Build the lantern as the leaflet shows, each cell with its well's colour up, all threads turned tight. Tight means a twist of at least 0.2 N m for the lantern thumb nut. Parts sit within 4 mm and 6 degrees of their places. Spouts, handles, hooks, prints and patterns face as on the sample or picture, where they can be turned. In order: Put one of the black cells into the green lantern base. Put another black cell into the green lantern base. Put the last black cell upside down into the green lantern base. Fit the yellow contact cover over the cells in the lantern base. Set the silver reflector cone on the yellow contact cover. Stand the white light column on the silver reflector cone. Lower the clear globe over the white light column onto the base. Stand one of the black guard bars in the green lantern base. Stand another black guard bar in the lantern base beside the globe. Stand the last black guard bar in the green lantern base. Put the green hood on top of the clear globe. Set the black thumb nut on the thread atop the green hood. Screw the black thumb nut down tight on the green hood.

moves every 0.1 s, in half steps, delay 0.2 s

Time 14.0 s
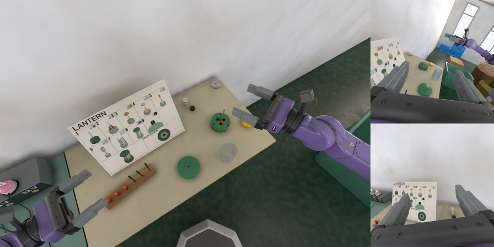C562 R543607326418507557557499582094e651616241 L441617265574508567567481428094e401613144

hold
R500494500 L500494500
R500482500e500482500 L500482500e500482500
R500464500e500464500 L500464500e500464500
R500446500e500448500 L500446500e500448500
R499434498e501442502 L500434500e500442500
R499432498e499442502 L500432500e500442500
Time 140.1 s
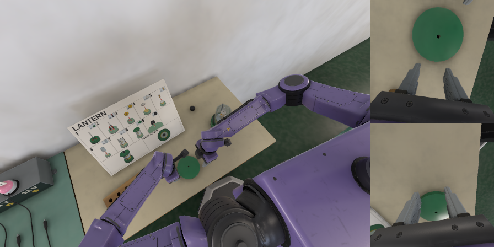C562 R517695305488599494546500411050e597622346 L486696289512599507546500411050e453599218

R508466544504454499460 L487490499507452496500
R509464547503450497460 L485490500507448496500
R509462549505448497483 L485490500507448496500e527516455
R509462549506448498500 L484490500507448496500
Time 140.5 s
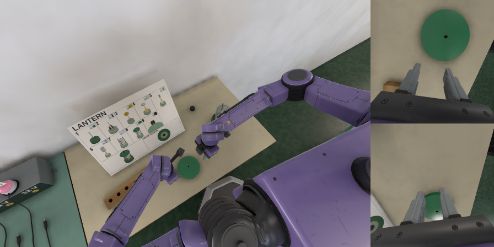C562 R518691310489599493562502422017e598617349 L484694289512598512563502422050e456601211

R510462547506450498500 L483490498508448498500
R511464549504450499500 L483490498510448497500
R511464549506450498500 L483490498510448497500
R511464549506448498500 L481490497509448495500
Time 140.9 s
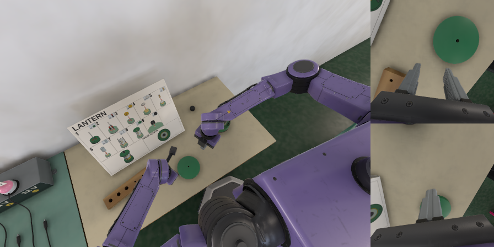C562 R519685318492599494582503442000e599611352 L482693289510598519582503443050e460604204

R511464549506448498500 L479490497507448496500
R511462551505450497500 L476490496507448496500
R512462553505450497500 L476490496508448498500
R512462553503450497500 L476490496510448497500
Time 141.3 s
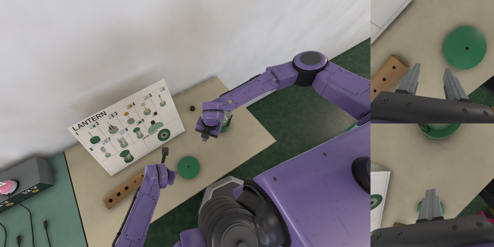C562 R521680325495600495594503467000e601604354 L479691288505596526595503469050e466608197

R514464552504450499500 L476490494510448497500
R514462552504448499500 L476490494509450495500e546528469
R514464552506448498500 L480492495507456496500e539526477
R514464552506448498500 L484494496505466497500
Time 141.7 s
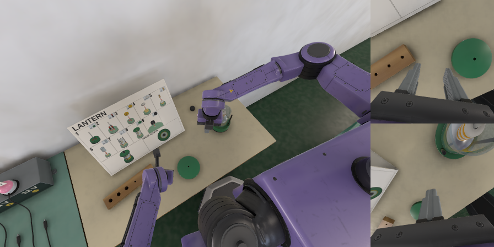C562 R523674333497600496600502494000e603598356 L475690288499595531600502497050e472611191

R514468552506450498500 L491496498504478499500
R513478550506452498500
R514506544503458497500 L498498499500496500500
R514532536503468497500
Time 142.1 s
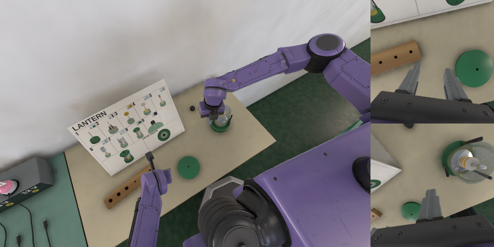C562 R525668341499600498598502522000e606592358 L472689287494594534598500518050e477614188

R517538524502480499500
R521530517
R523514515
R522506511 L502500499
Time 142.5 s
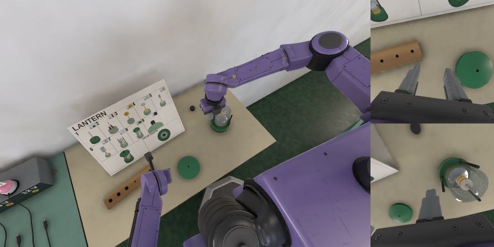C562 R528671348500600500591500540000e607592358 L472688287493594534598500520050e478615188

hold
R507500504
hold
hold
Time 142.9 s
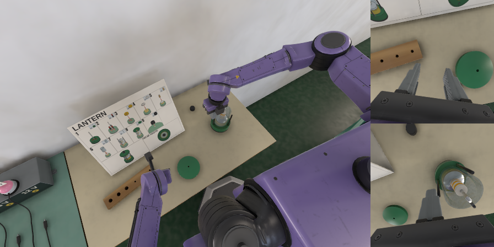C562 R531673349500600500591500542000e611592359 L472688287493594534598500519050e478615188

hold
hold
hold
R488488493 L501500498498508501500
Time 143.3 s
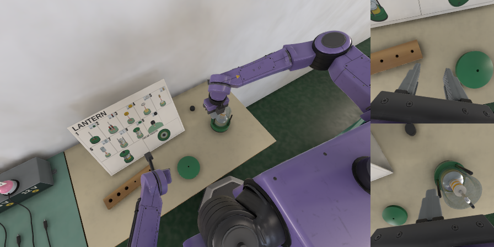C562 R531673350500600500591500542000e611592359 L472688287493594534598500519050e478615188

R476476486500502500500 L505500495496518501500
R468452473500510500500 L508500492494532502500
R472440464498520501500 L511500487493540504500
R481454453496532501500 L513498486493546504500
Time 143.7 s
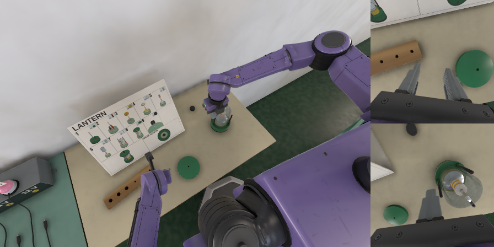C562 R530671349500600500591500542000e610592359 L472688287494594533599500516050e477614188

R494482448494542500540 L517498485491548505500
R502510444494548502540 L517498487490550503500
R504526445494552502540 L515500488490550503500
R504534445494554502500 L514500490490550503500
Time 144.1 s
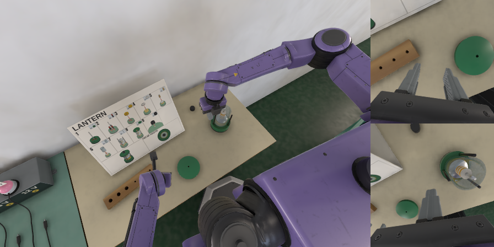C562 R526664343499600499596501528010e607589358 L474688285500595530600502493050e475610188

R504536445494554502500 L514500492490550503500
R502536446494554502500 L517498493490550503500
R500536446494552502500 L517498495490550503500
R497536449494554502500 L518498497491548505500
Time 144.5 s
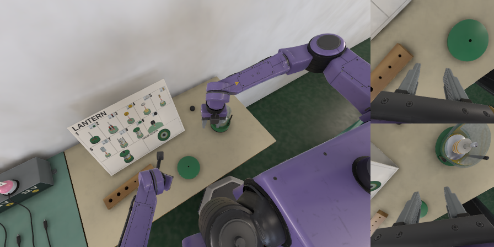C562 R527669334498600496600502500050e607594358 L476688283505597524594503467050e471606191

R497538449494554502500 L516500500493548504500
R493538452494554502500 L517502502493548504500
R492538455494552502500 L520504505490550503500
R488536456494552502500 L528514511490548503500
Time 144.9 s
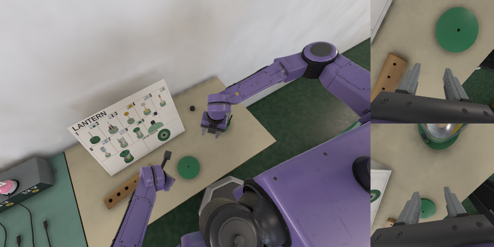C562 R526674326496600494596502471050e606600357 L479688282509598518582503443050e466603195

R487536458494554502500 L534524518490546503500
R485538459494554502500 L537536521494532502500
R482542457494554502500 L537540523
R475550453494552502500 L527532518
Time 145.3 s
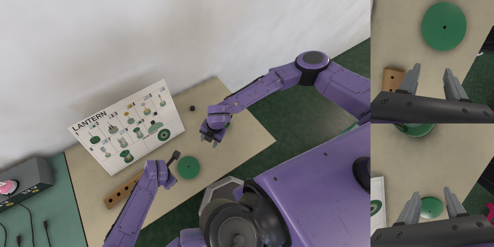C562 R525680319493600493584502445050e604607355 L483690284511599510564501423050e460600204

R468558449494548502500 L515520508500502500500
R462562452497536503500 L507508502
R462558460
R472542474
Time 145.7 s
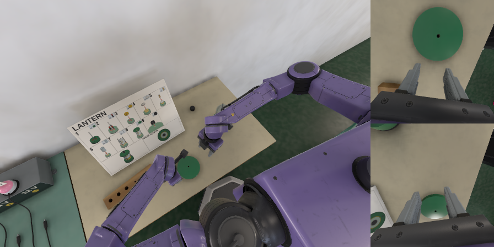C562 R521688312490599492565500424050e600615351 L487695287511599508558500418050e454599215

hold
R495508495
hold
hold
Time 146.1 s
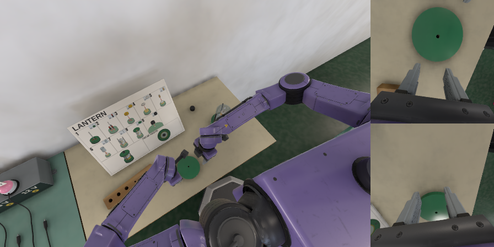C562 R516695307489599492558500418050e596620346 L487696286511599508558500418050e453599215

hold
R498516501 L501516502
R498532499 L503530503
R498542499 L503542503
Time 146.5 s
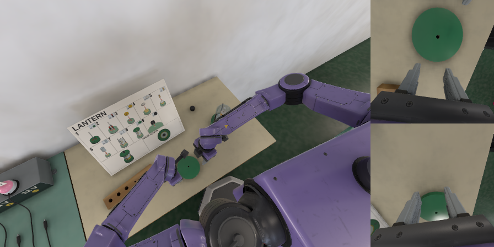C562 R516696307489599492558500418050e596621346 L487696287511599508558500418050e454599215

R498542499 L503542503
R495530497 L505530505
R492518494 L510518506
R490506492 L512506507
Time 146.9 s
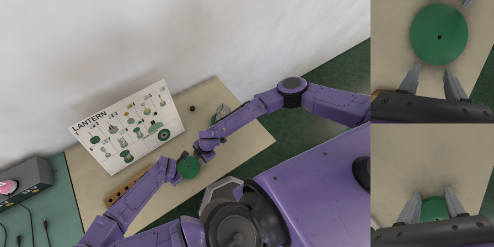C562 R515702307489599492558500418050e595623344 L488702287511599508558500418050e451598221

R489502490 L513502509
R492500494
hold
hold
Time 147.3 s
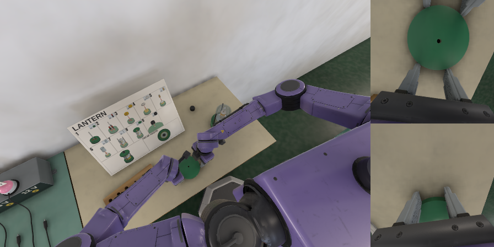C562 R514703306489599493557500418050e594625342 L489703288511599508558500419050e450597226

R495500495498498501500
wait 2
R495474495 L505474503
R497448497 L507448504
R506418500499500502500 L514420513501504498500
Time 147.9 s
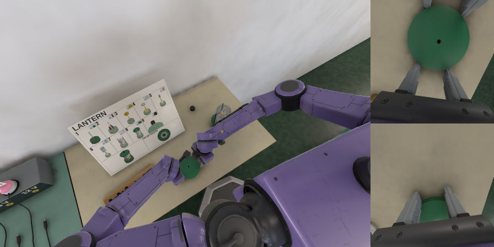C562 R514703306490599493557500418050e593624342 L489703288510599507559500419050e450597226

R521406509499504502500 L527406522501508498500
R539408521499508502500 L543408538501512498500
R555416535499512502500 L558416553501516498500
R568428544497514503500 L568430567501520498500
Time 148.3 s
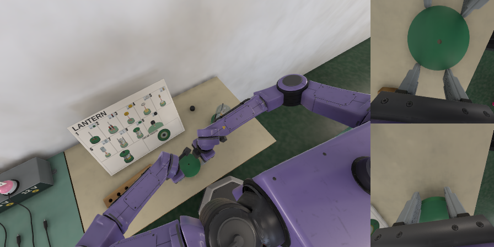C562 R515694306490599493556500417050e595620345 L490694289511599507558500419050e452598220

R574438551497516503500 L574438575501522498500
R578444554498516501500 L579444578501524498500
R580446553498518501500 L581446578501524498500
R582448553498518501500 L583448579501524498500
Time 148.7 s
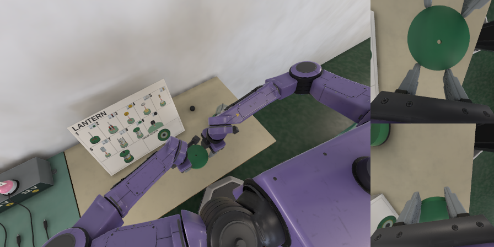C562 R525682313488599494549500413050e605614354 L499682298511599506551500414050e449593231

R581450555499520502500 L583450579503524497500
R581450555499520502500 L584450581503524497500e524474620
R581452555501520502500 L586452581503524497500e530476614
R581452555500520500500 L586452581501524498500
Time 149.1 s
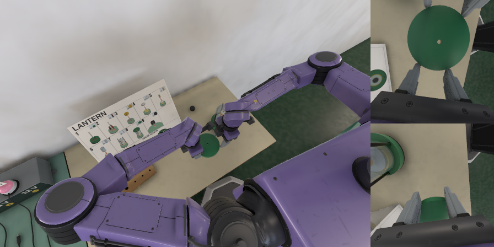C562 R538674321488599495539500408050e620609360 L510674309511599504541500409050e449586253

R581452555501520502500 L586454581501524498500
R581454557499520502500 L586454583501526496500
R579456555499520502500 L586454581501526496500
R571460549499518502500 L579458572501522496500
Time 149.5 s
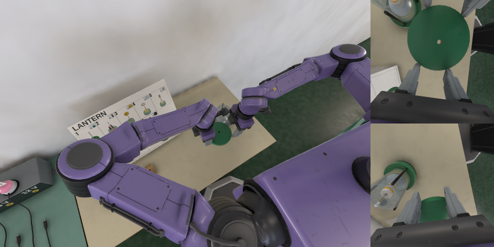C562 R551667330488599497528500404050e636605362 L522667322511599503530500405050e455582271

R558468540500514500500 L568466561503520497500
R536478526500510500500 L546476541
R516486512
R501494504501500502500
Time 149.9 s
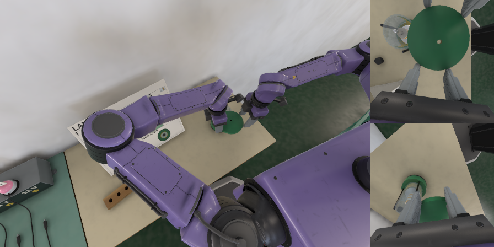C562 R564661338487599498517500401050e652601361 L534661333512599502519499402050e463579284

L507496502501504496500
hold
L508498500
R494498502 L507500504
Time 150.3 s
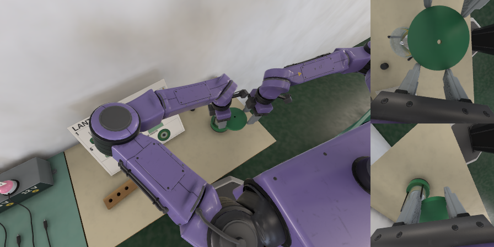C562 R566659340488599498514500401050e655600360 L536659336512599502516500401050e466578287

R487498520 L499500521
R477498539 L490500540
R468500560 L481500561
R463500572 L476502573
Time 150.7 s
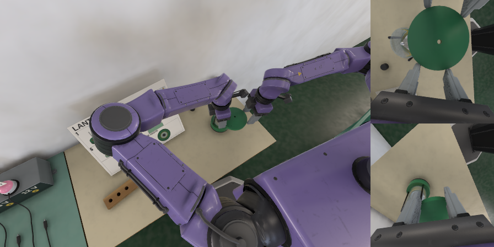C562 R566659341488599498514500401050e655600360 L536659336513599502516500401050e466578287

R462504576 L473506578
R463508572 L476510573
R472516551 L485518552
R481524528 L494524531
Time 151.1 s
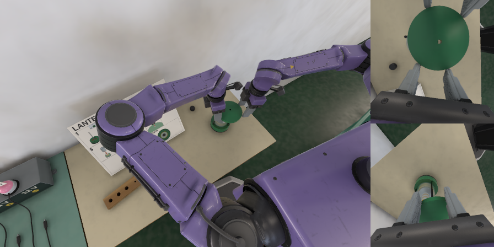C562 R562660351488599498514499401050e652599361 L532660346513599502516500401050e468579290

R489528511 L501528512
R492528502 L505528503
R494526500 L506526500
R495524497 L508524500
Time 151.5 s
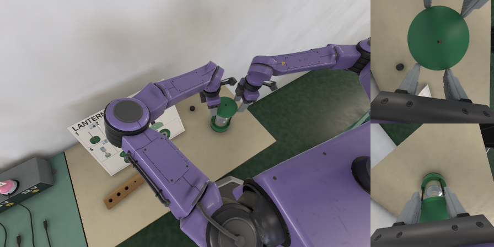C562 R559663357488599498514499401050e650601361 L529663353513599502516500401050e470582292

hold
R495508497 L506510500
L506502500
hold
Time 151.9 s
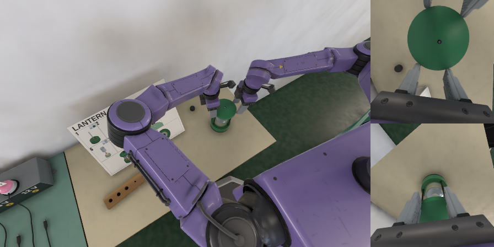C562 R559667358488599498514500401050e649602361 L529667353513599502516500401050e470584293

hold
R494504500 L506504500
R494510500 L506510500
R495514497 L506514500
R495516497 L508516500
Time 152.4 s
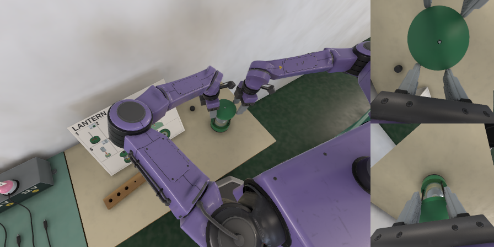C562 R559668358488599498514500401050e649603361 L529668353513599502516500401050e470584293

hold
hold
hold
R506496500 L495498497
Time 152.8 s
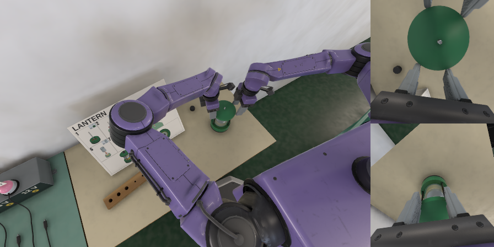C562 R559670358488599498514500401050e649604361 L529670353513599502516500401050e470585294

R517488502 L484488496
R530458504 L470460496
R541428506500494500500 L460434498500498500500
R548420508505482497500 L449446520499484504500
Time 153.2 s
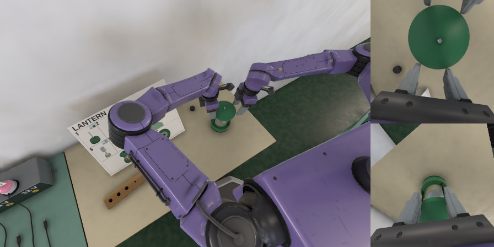C562 R561670358487599498515500401050e650604361 L528670353513599502515500401050e470585293

R552430509509468494500 L444482546496472507500
R550454509512458491500 L442536571494460510500
R545474513513452488500 L445574587495454512500
R540488512513452486500 L449598594495452512500
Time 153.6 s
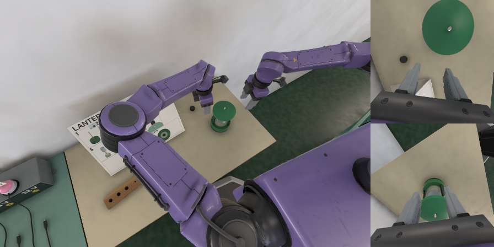C562 R568658359488599500525503403050e657598359 L521663356511599502524500403050e468581290

R538496511513450486500 L451606594495450514500
R537500509513452488500 L454610591497454513500
R535502507513450488500 L458610582497458513500
R536504509513450488500 L470602560498470509500
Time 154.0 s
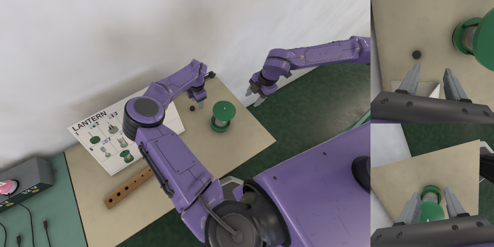C562 R574656361494600505549507413050e661593358 L512677371505600500548498412050e476589299

R536504509513450488500 L482588534
R534506510515450488500 L492558515
R531506508515452488500 L497532503
R531508506515452488500
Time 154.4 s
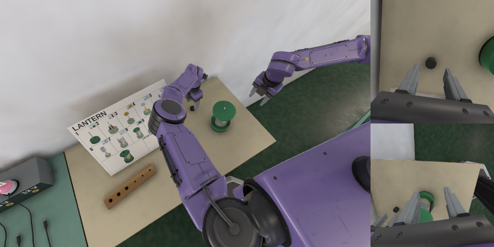C562 R580657362498599511571509430050e663590357 L508693380500600499561499421050e488602306

R531508508513452488500 L500504500
R531510508513450488500
R531510508513450488500
R531512508513450488500
